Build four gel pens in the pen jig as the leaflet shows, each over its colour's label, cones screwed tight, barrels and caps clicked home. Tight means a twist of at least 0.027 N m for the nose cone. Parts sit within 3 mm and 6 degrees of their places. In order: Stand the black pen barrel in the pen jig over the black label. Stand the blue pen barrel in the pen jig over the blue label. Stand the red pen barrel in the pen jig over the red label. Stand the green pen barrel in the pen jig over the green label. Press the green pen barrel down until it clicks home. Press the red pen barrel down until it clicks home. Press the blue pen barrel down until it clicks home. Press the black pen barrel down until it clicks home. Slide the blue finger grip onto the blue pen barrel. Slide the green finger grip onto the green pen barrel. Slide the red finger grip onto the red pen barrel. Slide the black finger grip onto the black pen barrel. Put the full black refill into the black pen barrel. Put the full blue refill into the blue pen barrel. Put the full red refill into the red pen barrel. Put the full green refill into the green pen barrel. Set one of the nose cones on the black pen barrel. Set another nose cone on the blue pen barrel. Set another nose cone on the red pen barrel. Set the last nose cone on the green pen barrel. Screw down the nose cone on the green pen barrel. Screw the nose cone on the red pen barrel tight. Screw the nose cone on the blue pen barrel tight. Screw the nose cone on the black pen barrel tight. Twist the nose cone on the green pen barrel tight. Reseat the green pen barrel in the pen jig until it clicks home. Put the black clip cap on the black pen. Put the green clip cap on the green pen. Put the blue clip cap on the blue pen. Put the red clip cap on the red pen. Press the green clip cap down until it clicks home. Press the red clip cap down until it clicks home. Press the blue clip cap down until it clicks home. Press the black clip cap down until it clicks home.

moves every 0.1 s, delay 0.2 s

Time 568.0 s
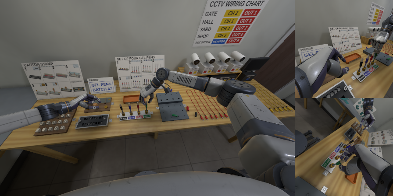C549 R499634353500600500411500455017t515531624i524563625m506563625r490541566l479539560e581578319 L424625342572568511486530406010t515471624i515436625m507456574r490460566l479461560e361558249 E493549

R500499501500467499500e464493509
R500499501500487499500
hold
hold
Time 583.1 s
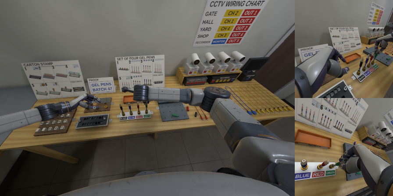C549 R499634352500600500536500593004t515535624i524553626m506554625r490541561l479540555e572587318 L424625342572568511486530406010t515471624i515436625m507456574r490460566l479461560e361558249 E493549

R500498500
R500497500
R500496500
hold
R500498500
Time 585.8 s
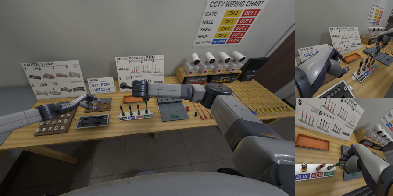C549 R498627352501600503536496593004t515535624i524553626m506554625r490542558l478541553e572583320 L424625342572568511486530406010t515471624i515436625m507456574r490460566l479461560e361558249 E493549

R500504500
R500506500
R500505500
hold
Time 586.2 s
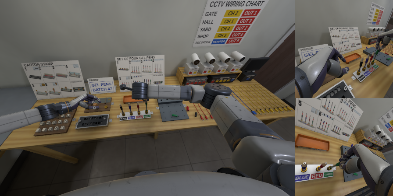C549 R498628352501600505536495593003t514535624i524553626m507554626r490542558l478541553e572584319 L424625342572568511486530406010t515471624i515436625m507456574r490460566l479461560e361558250 E493549

R500501500
hold
hold
hold
Rt502507498i499495498m499496498
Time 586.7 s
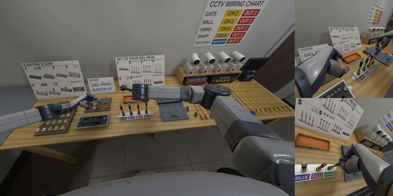C549 R498629352501600504536495593003t514535624i524553626m507554626r490542558l478541553e572584319 L424625342572568511486530406010t515471624i515436625m507456574r490460566l479461560e361558250 E493549

hold
hold
hold
hold
hold
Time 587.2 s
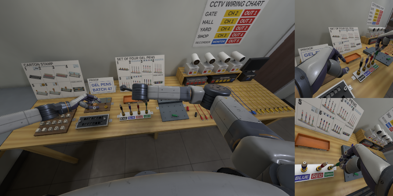C549 R498629352501600504536495593003t515536624i525552626m506554625r490542558l478541553e572584319 L424625342572568511486530406010t515471624i515436625m507456574r490460566l479461560e361558250 E493549

R500507500
R500514500
R500515500
R500510500
R500505500
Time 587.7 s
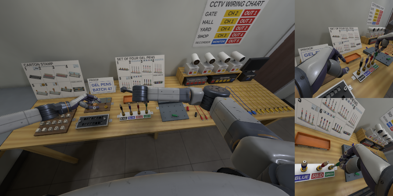C549 R498632352501600504536495593003t515536624i525552626m506554625r490542558l478541553e572586319 L424625342572568511486530406010t515471624i515436625m507456574r490460566l479461560e361558250 E493549

R500502500
R500500500
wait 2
Rt501513496i497493497m500495497
Rt502520493i497489496m500492496
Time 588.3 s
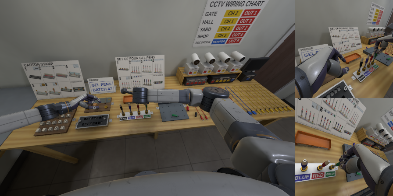C549 R498634352501600504536495593002t515536624i525552626m506554625r490542558l478541553e572587318 L424625342572568511486530406010t515471624i515436625m507456574r490460566l479461560e361558250 E493549

Rt503522492i497488495m500491495r500500499l500500499
Rm500490495
R500502500m499489494r499501498
R500504500
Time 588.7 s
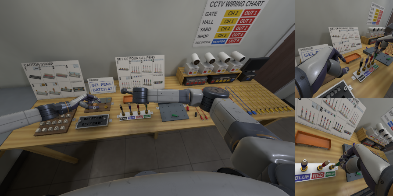C549 R498634352501600504536495593000t514537624i525551625m506554625r490542557l478541552e571587318 L424625342572568511486530406010t515471624i515436625m507456574r490460566l479461560e361558250 E493549

R500506500l500501499
R500507500t504523491i495489495m499487494
R500508500t505526489i495487494m500486493
R500509499t505526488i495487494m500484491
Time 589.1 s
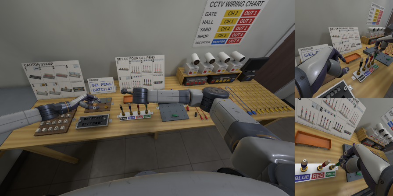C549 R498635352501600505536495593000t514538624i525550625m505554625r489543556l478542551e571588318 L424625342572568511486530406010t515471624i515436625m507456574r490460566l479461560e361558250 E493549

R500509500t504525487i494487494m499489494
Rt502526487i493486494m498492496
Rt503521489
hold
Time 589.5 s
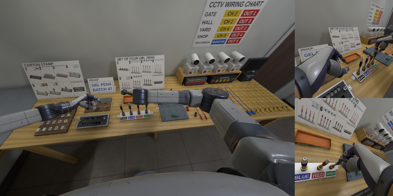C549 R498636352501600505536495593000t516546621i523545623m505543619r489543556l478542551e571588319 L424625342572568511486530406010t515471624i515436625m507456574r490460566l479461560e361558250 E493549

Ri496494497
hold
Ri496492496
hold
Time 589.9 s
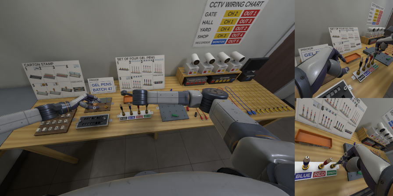C549 R498637352501600505536495593000t515547621i524544623m505543619r489543556l478542551e571588319 L424625342572568511486530406010t515471624i515436625m507456574r490460566l479461560e361558250 E493549

Rt503517491i497493496m500498499r500500501l501499501
Rt501503498i498504500m501507503r500499502
Rt500486502i499516502m501519505r500499505l501497505
Rt500480504i501518502m501522506r500498505l501498507
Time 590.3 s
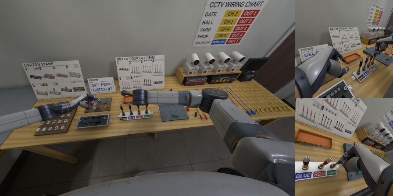C549 R498637351501600505536495593000t515547621i524544623m505543619r489543556l478542551e571589319 L424625342572568511486530406010t515471624i515436625m507456574r490460566l479461560e361558250 E493549

Ri500521502m501522506
Ri500521503m502525507r500500502l500500503
Ri500523504m503524507r500500502l500500502
Ri500523504m504525507
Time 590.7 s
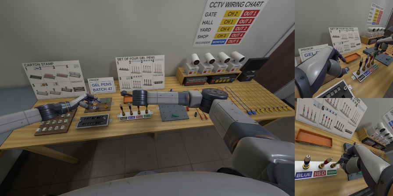C549 R497637351501600505536495593003t515534623i523552622m505552620r490541562l479539558e571589319 L424625342572568512486530406010t515471624i515436625m507456574r490460566l479461560e361558251 E493549

Ri499524504m505525507r500500502
Ri499524504m504526507r500500502
Ri498525504m505527507
Ri498526504m505528507r500499501
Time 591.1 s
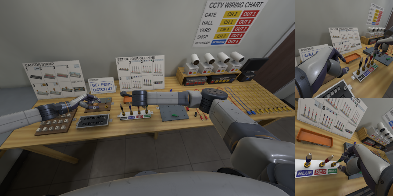C548 R497637350501600504535496593016t515527625i523559623m505559621r490541564l478539560e571589320 L424625342572568512486531406010t515471624i515436625m507456574r490460566l479461560e361558251 E493549

Ri498527503m506530507
Ri498528503m506530507
Ri497528502m507531506
Ri497529502m507532506
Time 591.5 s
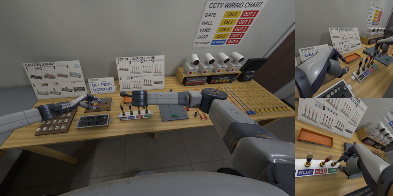C548 R497636350501600504535496594019t515527625i524562624m505561623r490540566l478539560e571589320 L424625343572568512487531406010t515471624i515436625m507456574r490460566l479461560e361558252 E493549

R507504517i497529502m508533506
R507502517i497530502m508533506
R507500517m509534506
R507499518i496530501m510534505
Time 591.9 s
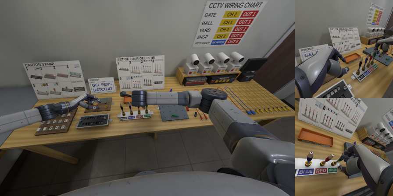C548 R497636350501600504535496594021t515527625i524563624m505562623r490540566l478539560e571589320 L424625343572568512486531406010t515471624i515436625m507456574r490460566l479461560e361558252 E493549

R507498518m510534505
Rm511534504
R508499519502502500500m511534503
hold
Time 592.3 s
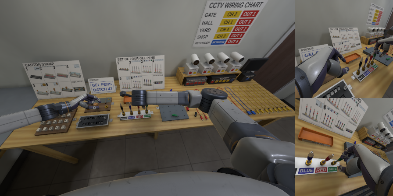C548 R497636349501600502535497594023t515527625i524566625m506564625r490540566l478539560e571589320 L424625342572568512486531406010t515471624i515436625m507456574r490460566l479461560e361558251 E493549

Rm512534503
hold
Ri495528501m512533503
hold
Ri494527500m512533502
Ri494527500
Rm513532502
Ri494527500
R506500517m513532502
